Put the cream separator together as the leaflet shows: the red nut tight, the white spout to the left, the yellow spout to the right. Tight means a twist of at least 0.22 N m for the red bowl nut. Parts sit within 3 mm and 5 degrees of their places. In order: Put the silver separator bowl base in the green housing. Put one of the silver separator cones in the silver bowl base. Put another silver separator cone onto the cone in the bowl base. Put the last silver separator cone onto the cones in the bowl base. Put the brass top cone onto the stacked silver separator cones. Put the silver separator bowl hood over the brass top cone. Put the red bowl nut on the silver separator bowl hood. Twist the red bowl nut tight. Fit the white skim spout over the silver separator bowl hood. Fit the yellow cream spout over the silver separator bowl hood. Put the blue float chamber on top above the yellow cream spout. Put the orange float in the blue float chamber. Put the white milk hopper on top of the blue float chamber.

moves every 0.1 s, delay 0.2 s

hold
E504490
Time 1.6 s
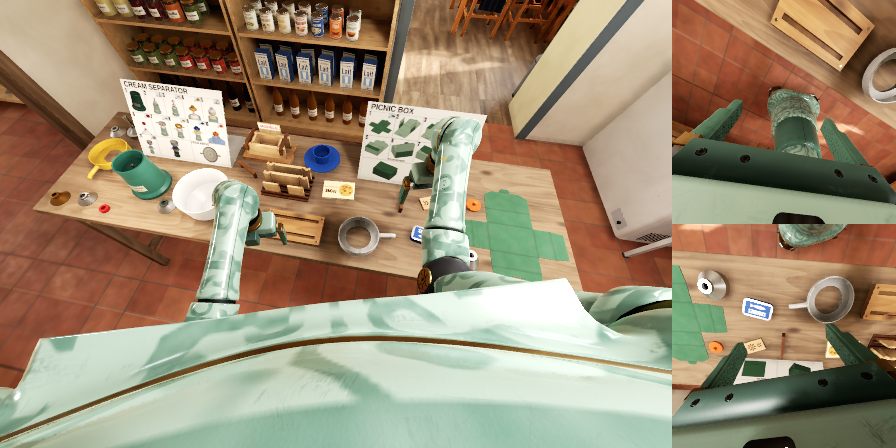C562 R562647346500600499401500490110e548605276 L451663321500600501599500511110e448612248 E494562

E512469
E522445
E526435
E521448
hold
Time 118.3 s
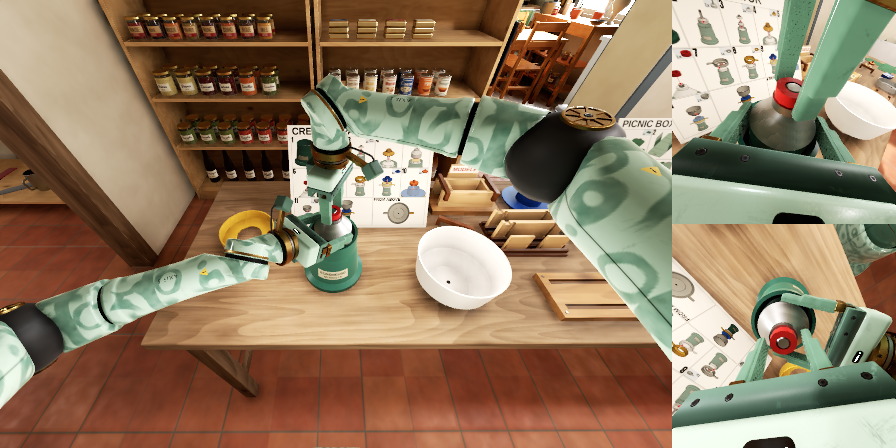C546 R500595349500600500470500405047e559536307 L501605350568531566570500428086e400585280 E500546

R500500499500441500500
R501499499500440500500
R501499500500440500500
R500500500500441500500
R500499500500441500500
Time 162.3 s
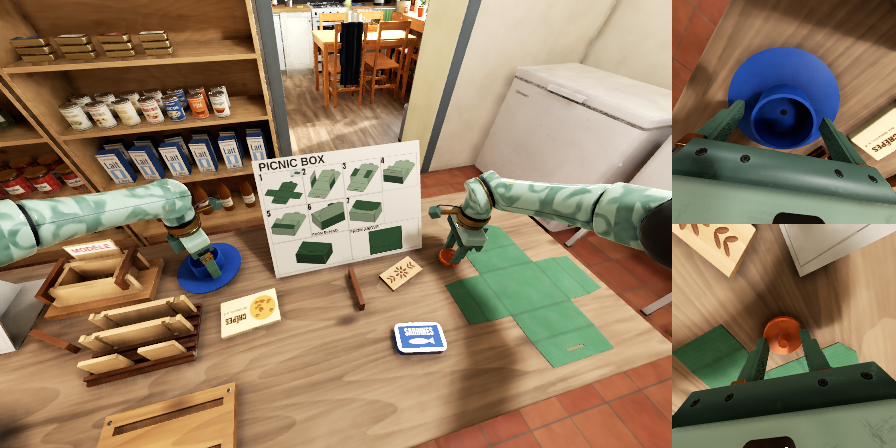C546 R583642356500600500502500600044e602553295 L416639349500600500569500428105e391555288 E500546

R500500500
hold
R500500499500500500460 L500499500500500500460
R500499499500500500460 L500499500500500500460
R500499500500500500474 L500499499500500500460
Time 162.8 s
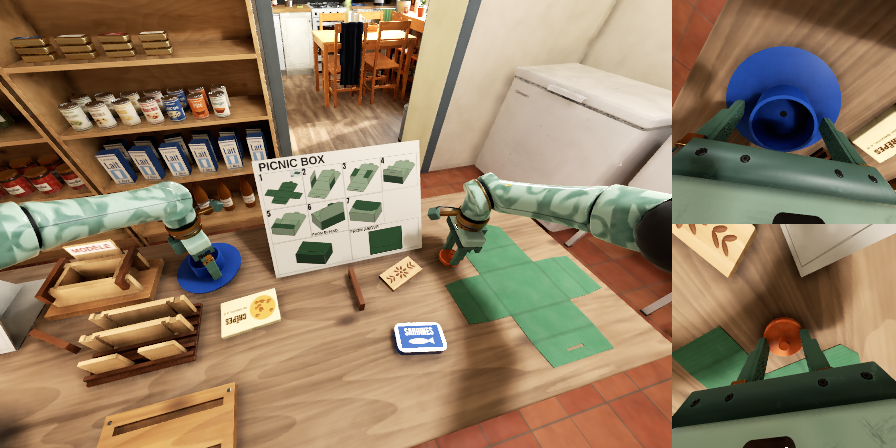C546 R582643356500600500502500600044e601554295 L416640349499600500569501428105e391555288 E500546

R500499500 L500500499500500500490
R500497499 L500498500500500500490
R500487499 L500488500500500500490
R499475499500499500500 L500476500
R489465493500493500500 L498462504500503500500
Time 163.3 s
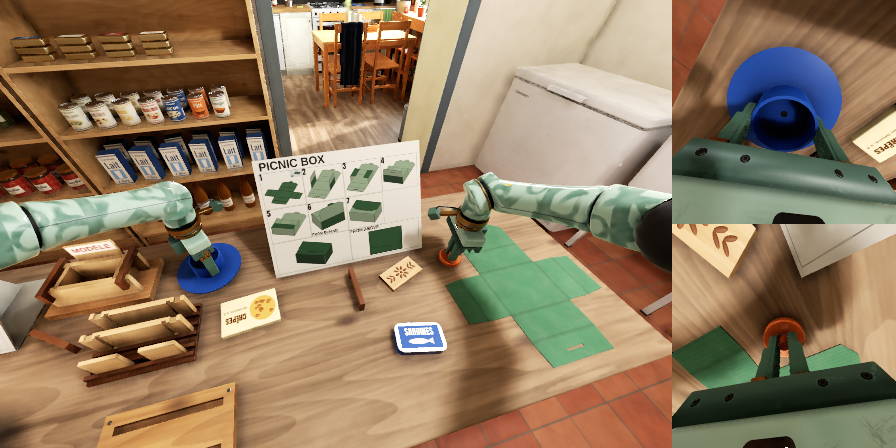C546 R582643356500600500502500600013e602553295 L416640349499600500569501428075e391555288 E500546

R477459485500487500500 L496452508500506500500
R465459478500482500500 L499445507499514500500
R457463473499479500500 L506442502499521500500e497473499
R452467470499478500500 L516444494500524500500e496472497
R450468468499477500500 L525447486500524500500
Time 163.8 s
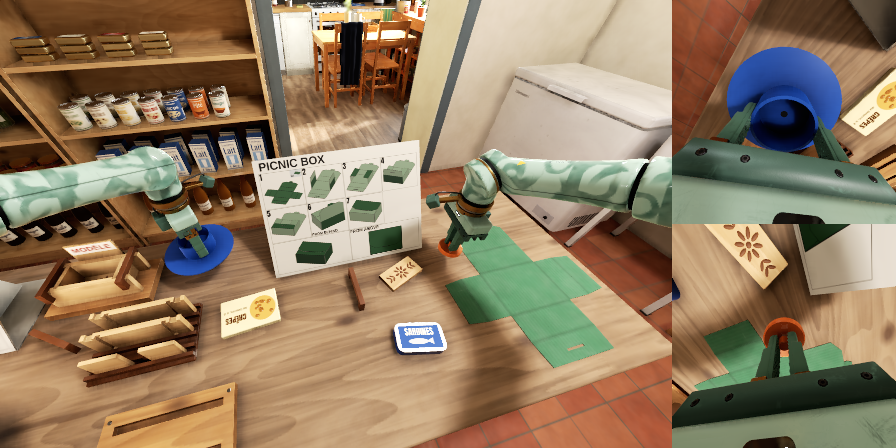C546 R574625351500600501486499599012e607541293 L416620351500600500561500421075e388546287 E500546

R449470468499477500500 L533454478499520500500
R450472468499478500500 L539460474499515500500
R453476471499480501500e481481508 L541462474499509500500
R457479474499482501500 L540461476
R465483479499486500500 L535460478
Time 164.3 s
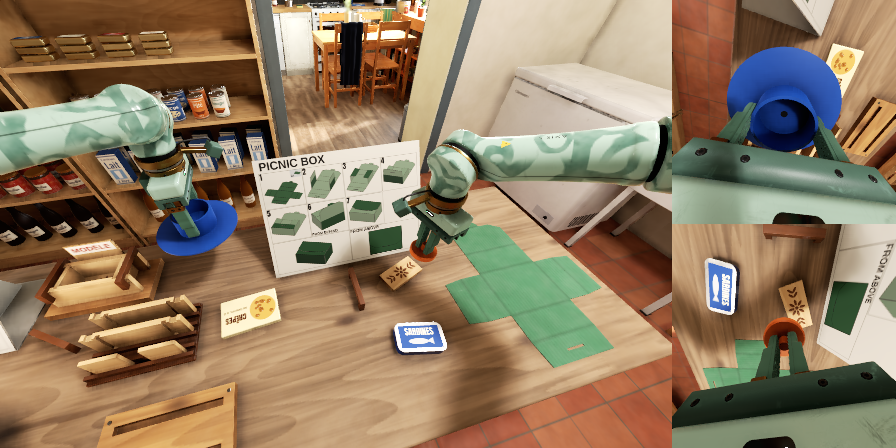C546 R548609335501600501448500585012e603530295 L430594343499600501528501404075e387533285 E500546

R476488484500490500500 L527464480
R487494491 L521473481
L515484482
L508492489
L503497496
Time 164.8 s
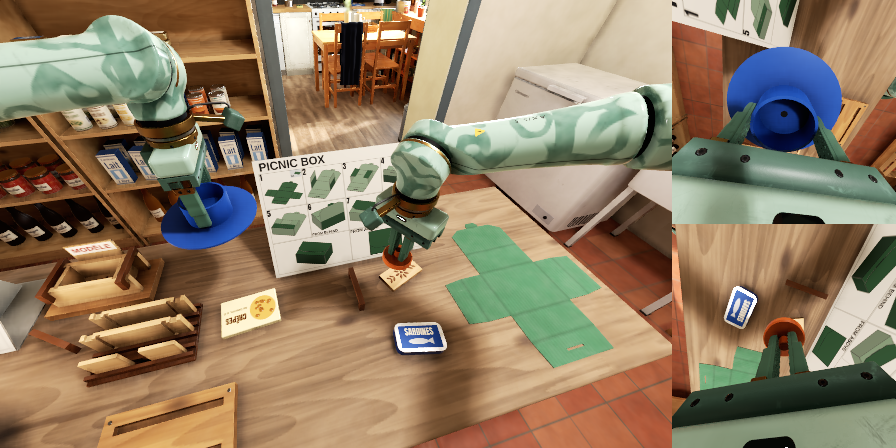C546 R532602326500600500430500572012e595524298 L446576332499600501525501403075e390522286 E500546

hold
hold
R500499499
B500502500
B499505501
B498509502
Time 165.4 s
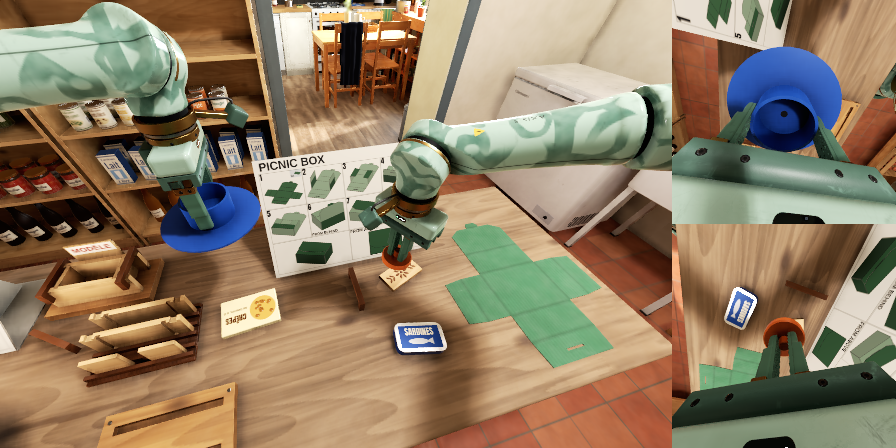C546 R532602326500600500430500572012e595524298 L448574329500600500525500403075e391520286 E500546

B498512502
B497516503
B496520504
B496524504
B495527505
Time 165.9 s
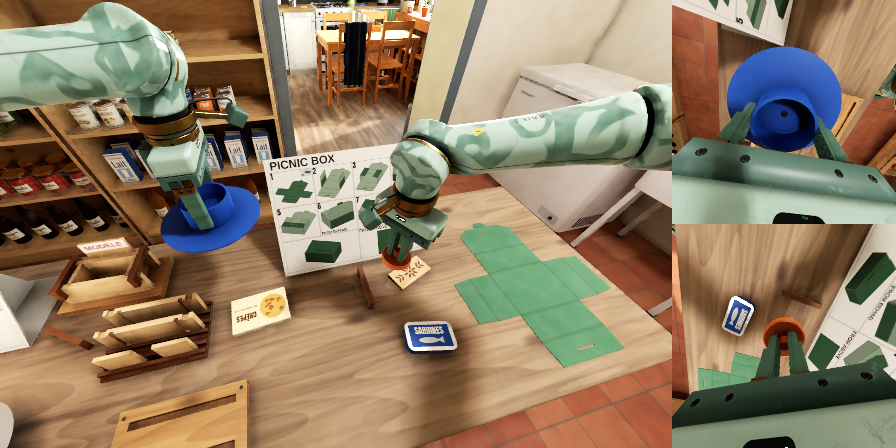C546 R532602326500600500430500572012e595524297 L448574329499600500525500403075e391520286 E500546

B494530506
B494533506
B494536506
B493539507
B492543508
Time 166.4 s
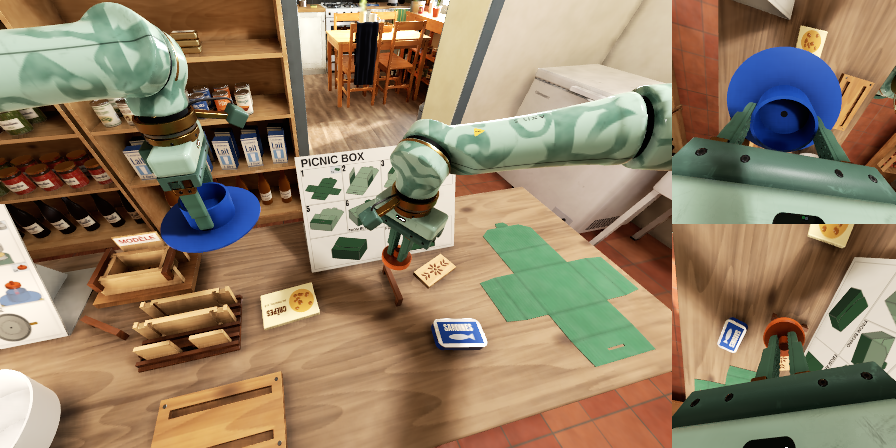C546 R532601326500600500430500572012e597524298 L448574330500600500525500403075e393520286 E500546

B491545509
B491548509
B491549509
B491551509
B490553510
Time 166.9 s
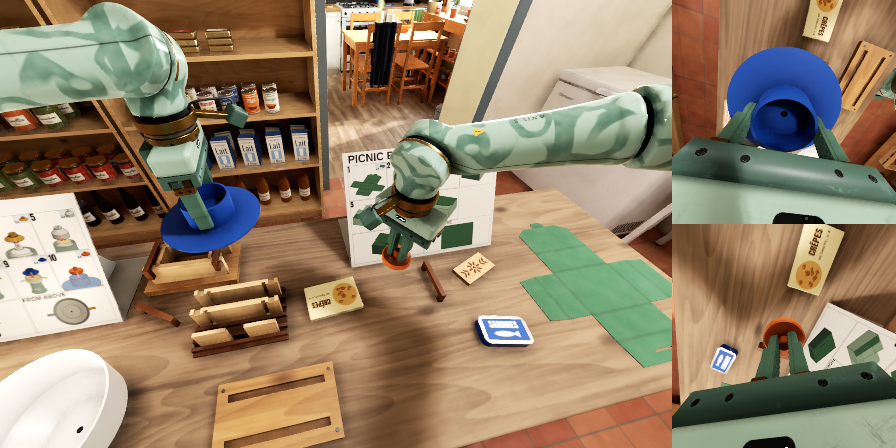C546 R532601326500600500430500572012e598524298 L448574330500600500525500403075e394520286 E500546

B489555510
B489557510
B489557511
B489558511
B489559511
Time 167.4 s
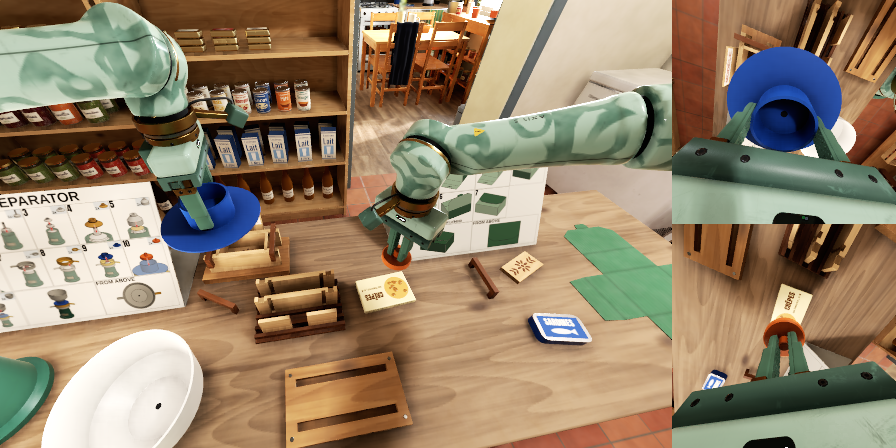C546 R532601326500600500430500572012e598524298 L448574330500600500525500403075e394520287 E500546

B489559511
B489560511
B489559511
B489559511
B489558511
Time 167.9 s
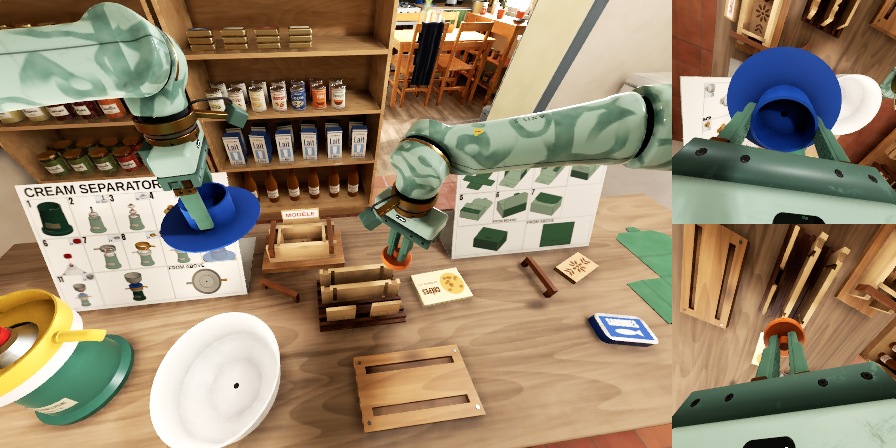C546 R532601326500600500430500572012e598524298 L448574329500600500525500403075e394520287 E500546

B489558510
B489557510
B490556510
B490554510
B490552510
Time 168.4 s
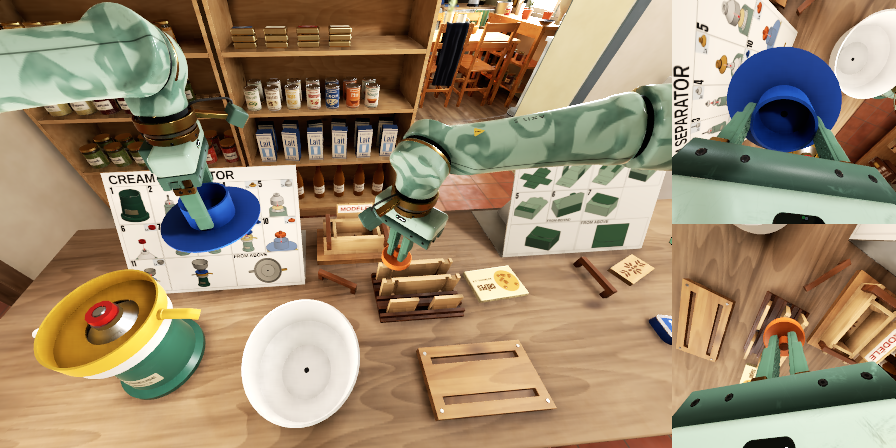C546 R532602326500600500430500572012e595524298 L448574329500600500525500403075e391520285 E500546

B490550510
B491548509
B492546508
B492544508
B492541508
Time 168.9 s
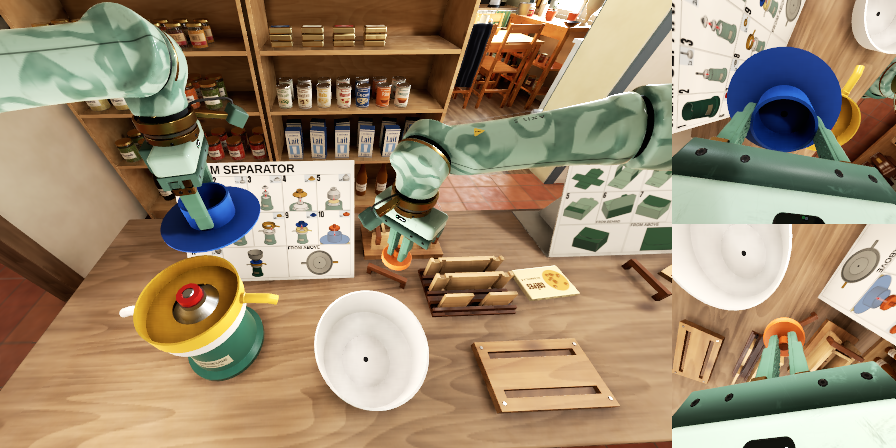C546 R532601326500600500430500572012e598524298 L448574330500600500525500403075e394520286 E500546

B493538507
B494535506
B494533506
B494529506
B495525505
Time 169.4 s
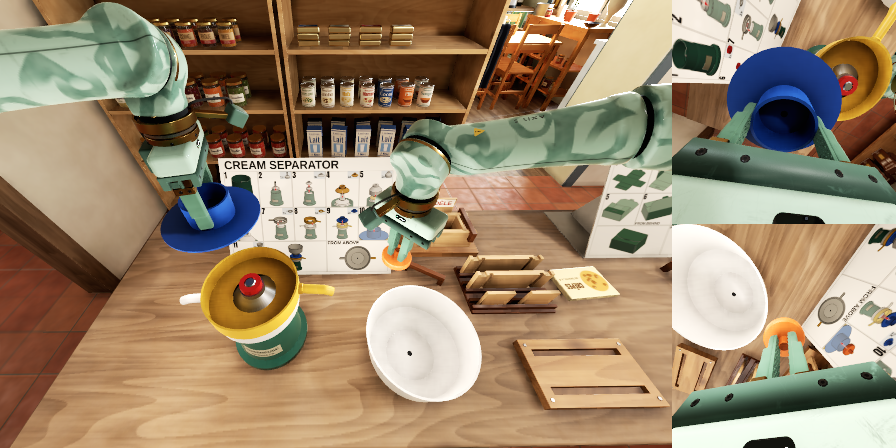C546 R532602326500600500430500572012e597524298 L448574329500600500525500403075e393520286 E500546

B496522504
B497519503
B497515503
B498511502
B499507501
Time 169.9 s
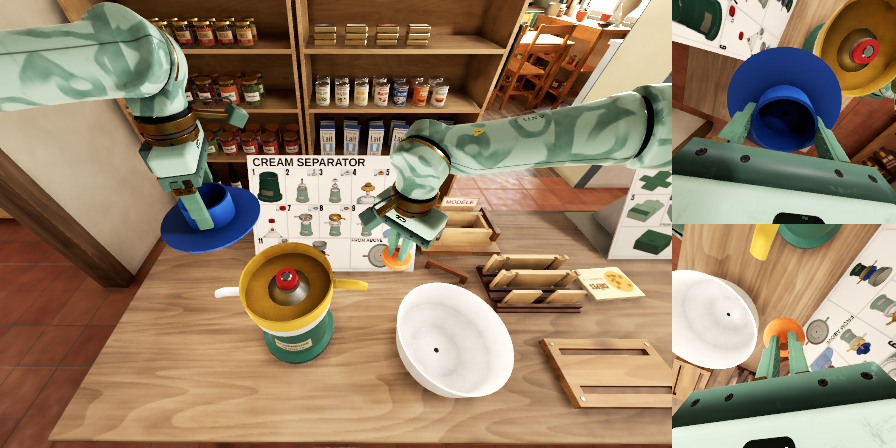C546 R532601326500600500430500572012e595524298 L448574329500600500525500403075e391520286 E500546

B499504500
hold
hold
hold
hold
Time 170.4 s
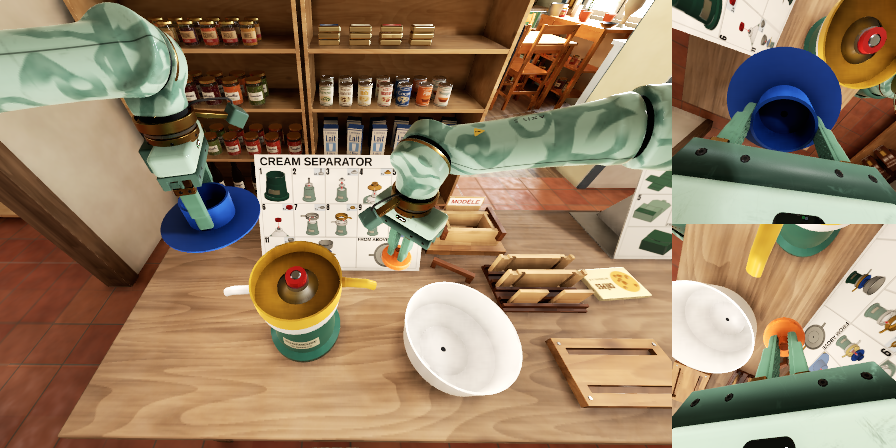C546 R532601326500600500430500572012e595524298 L448574329500600500525500403075e391520286 E500546

R500493493 L509499500
R500484486 L519498500
R501476479 L531498499
R501471474 L539498499
R501469473 L545501500
R500470473 L546505500
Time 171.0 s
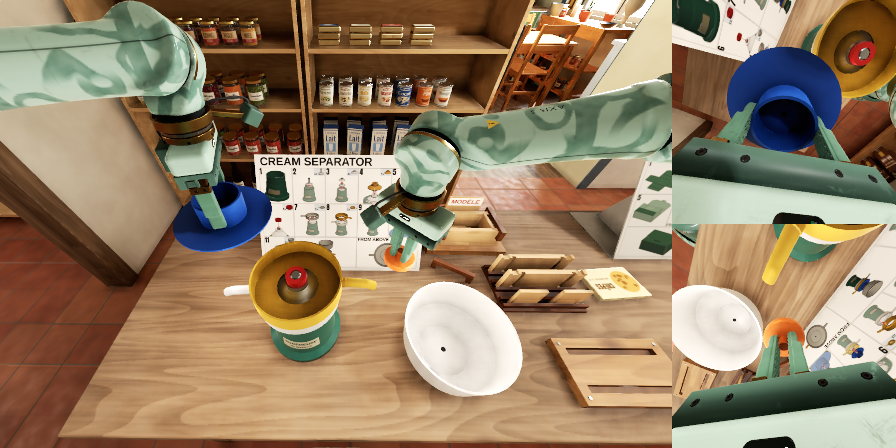C546 R532596321500600500430499572012e597521296 L455574330499600500525500403075e396519289 E500546

R500476478 L541510500
R500482484 L534514500
R500490491 L522516500
R500496497 L510515500
L502510500
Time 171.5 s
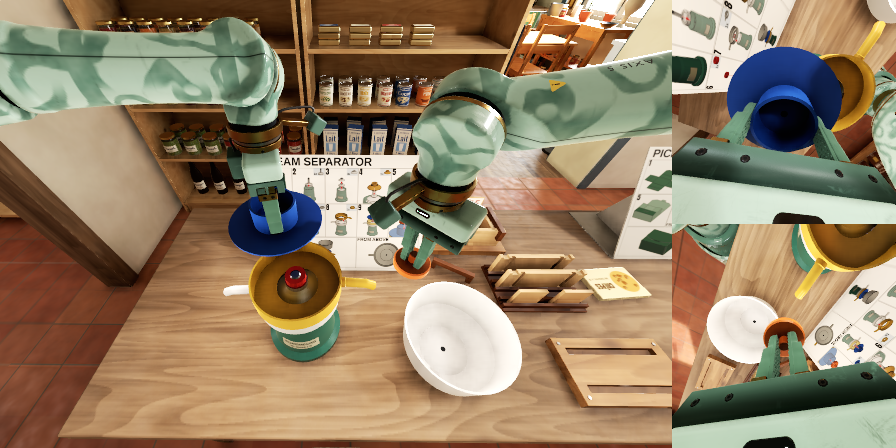C546 R532582309500600500430499572012e600513291 L477578330499600500525500403075e412518298 E500546

L500506499
hold
hold
L500499500
hold
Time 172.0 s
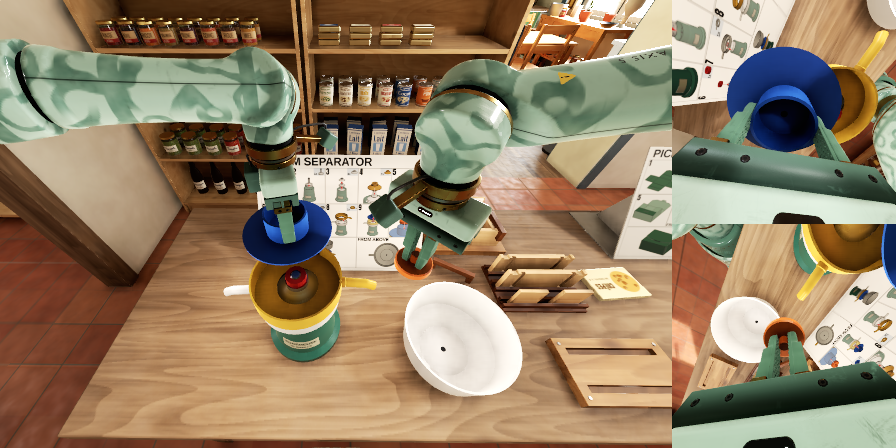C546 R532581308500600500430500572012e601512290 L479583330500600500525500403075e414521300 E500546

L500499498
L502499489
L505500479
L508501467
L509501460
L508503463500501500500
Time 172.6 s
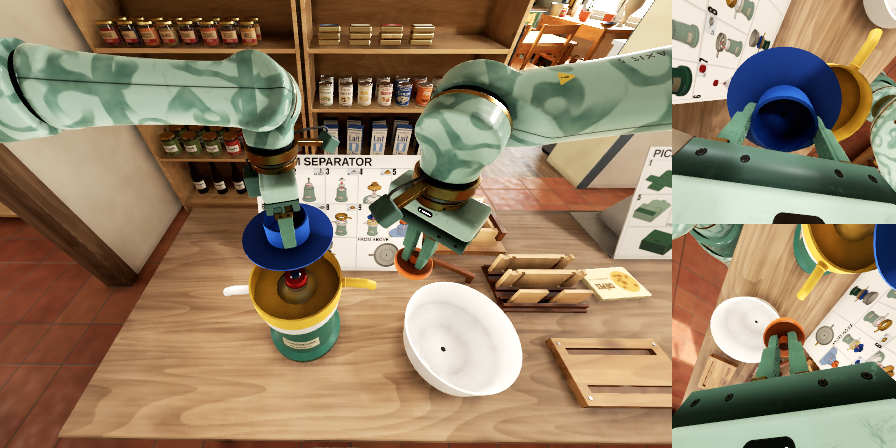C546 R532582308500600500430500572012e601512290 L480583327500600500525500403075e414520299 E500546

L506504472
L504504482
L503503490
hold
hold
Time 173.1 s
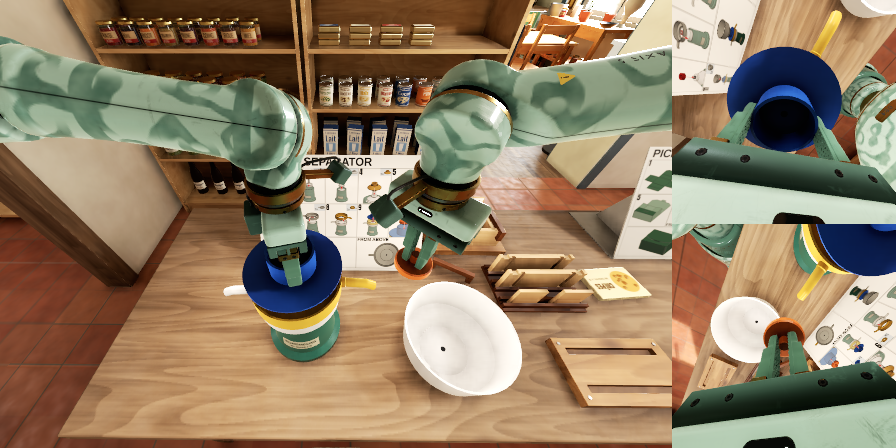C546 R532582308500600500430500572012e601512290 L484585310500600501524501403075e414518299 E500546

L500500500
hold
hold
L500500499499500499500
L500500498498500499500
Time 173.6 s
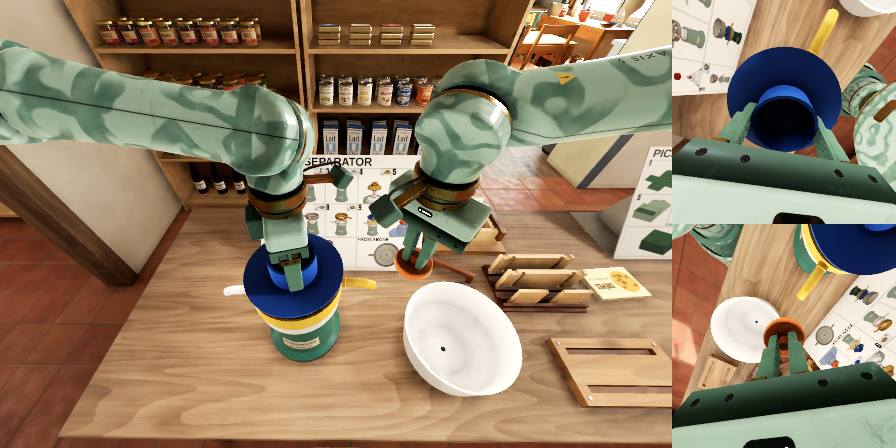C546 R532582308500600500430500572012e601512290 L484586309500600500524500403075e414518299 E500546

L500501499497500499500
hold
L500502499499500500500
L500503499
L500503500
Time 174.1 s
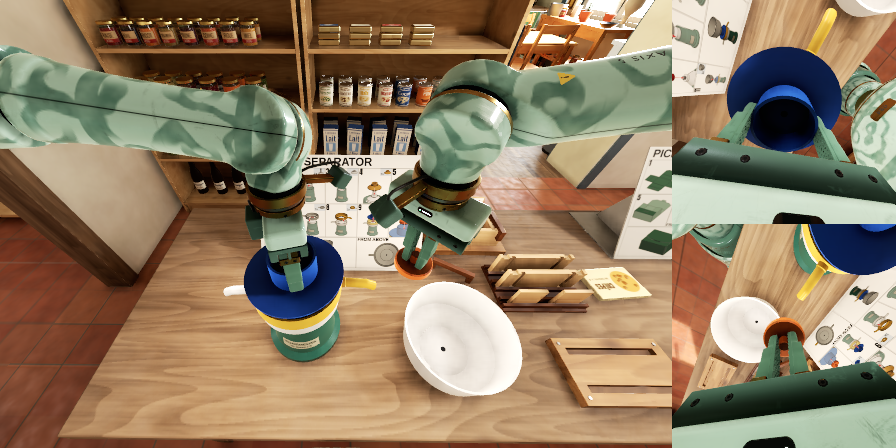C546 R532582308500600500430500572012e601512290 L484586309501600497524497403075e414519299 E500546

L500502501
L500502501
L500502500
L500503499501500500500
L500503499503500501500
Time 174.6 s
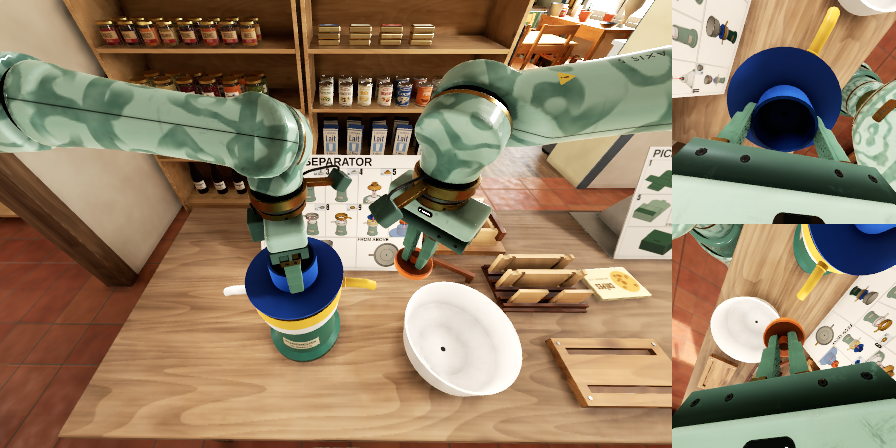C546 R532582308500600500430500572012e601512290 L484588309501600497524496403075e414520300 E500546

L500502499
L500501499502500500500
L500501499
hold
hold
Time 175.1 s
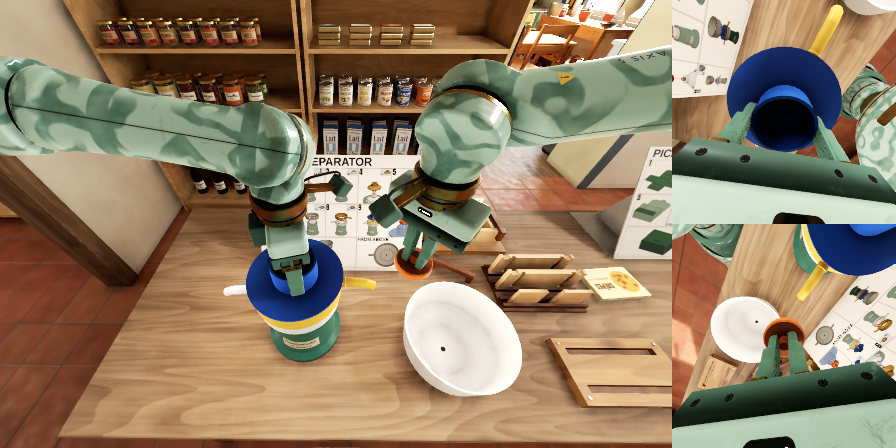C546 R532582308500600500430500572012e601512290 L484589309500600500524500403075e414521300 E500546

L500500499500500500524
hold
hold
hold
L500498500
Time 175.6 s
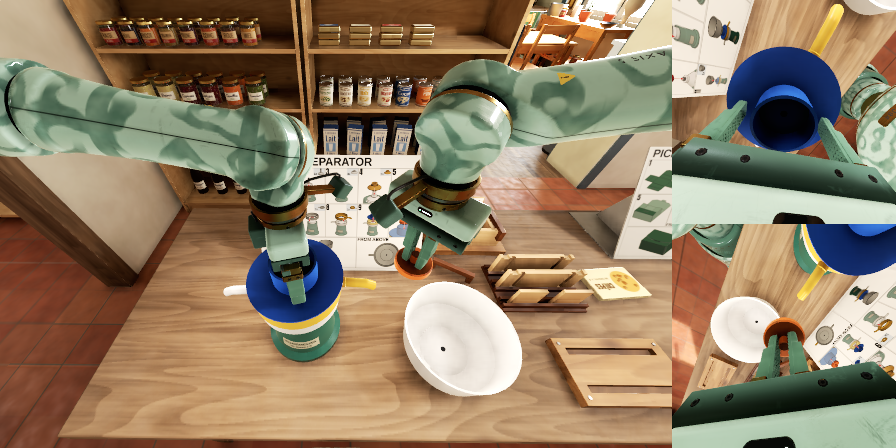C546 R532582308500600500430500572012e601512290 L484590309500600500524500403099e414521300 E500546

L500488500
L498477500
L491466499
R498499499 L481462499
R490496499500499500500 L464469500
R480492500500497500500 L449479500
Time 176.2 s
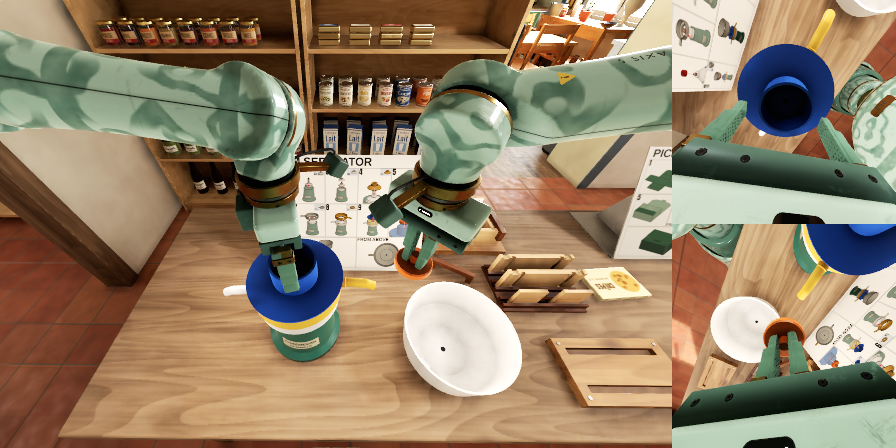C546 R532582308500600500430500572012e600512290 L482579309500600500524500403099e412515297 E500546

R467488501500495499500 L440488499
R458485501500493500500 L439493499
R451484501500492500500 L443497499
R448484501500492500500 L450499499
R446486501501492501500 L460500499
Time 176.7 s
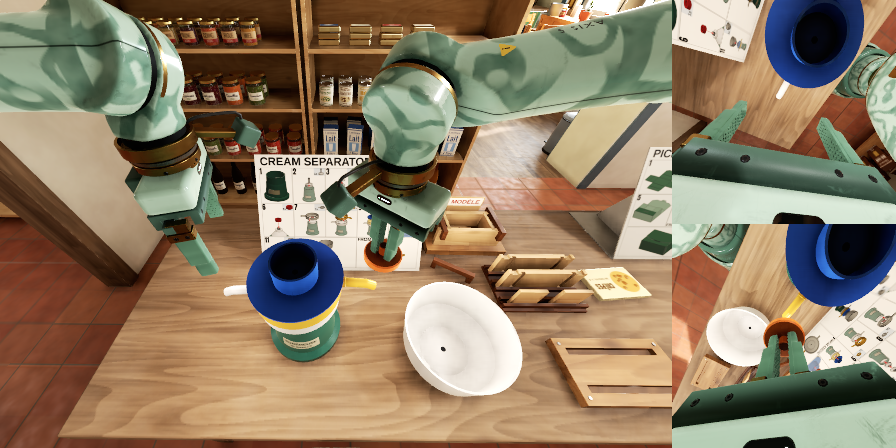C546 R517576309500600500425501566012e589509295 L455570309501600501524500403099e390514282 E500546

R446489501501491501500 L471501499
R451497501500492501500 L485501500
R459505501500493501500 L495500500
R475512501
R489515500501498501500
